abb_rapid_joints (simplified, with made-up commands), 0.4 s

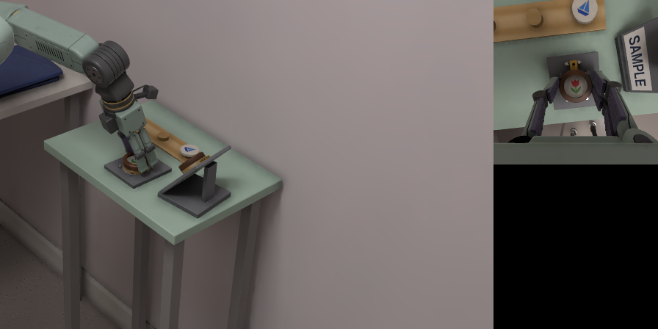R joints -44 101 76 139 91 85 -76, 568 -172 44, 30 -12 -95, -37 -93 0, 58. Torso joints 618. Camera -666 -1004 1008, 76 35 -55, 48 -87 10
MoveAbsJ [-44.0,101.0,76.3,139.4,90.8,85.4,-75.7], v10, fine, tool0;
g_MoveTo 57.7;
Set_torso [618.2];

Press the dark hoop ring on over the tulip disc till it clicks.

MoveAbsJ [-44.0,100.9,76.5,139.4,90.9,85.3,-75.7], v10, fine, tool0;
g_MoveTo 72.9;
